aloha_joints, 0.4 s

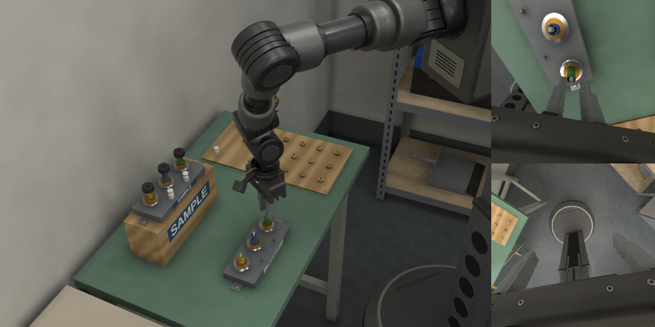R joints 132 15 -83 134 -70 40 -141, 306 -81 478, 0 0 -100, 0 -100 0, 110. L joints 50 106 -116 115 -25 -13 7, 106 601 78, 1 0 -100, 99 16 0, 21. Torso joints 896. Base. Camera -889 1000 1125, 72 -26 -64, -37 -93 -5
[0.877, 1.846, -2.023, 2.012, -0.443, -0.222, 0.130, 0.19, 2.299, 0.265, -1.450, 2.344, -1.223, 0.699, -2.461, 1.00, 0.896, 0.000, 0.000, 0.000]

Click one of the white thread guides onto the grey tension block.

[0.907, 1.775, -1.713, 2.026, -0.785, -0.193, 0.346, 0.24, 2.299, 0.262, -1.452, 2.340, -1.224, 0.699, -2.464, 1.00, 0.896, 0.000, 0.000, 0.000]
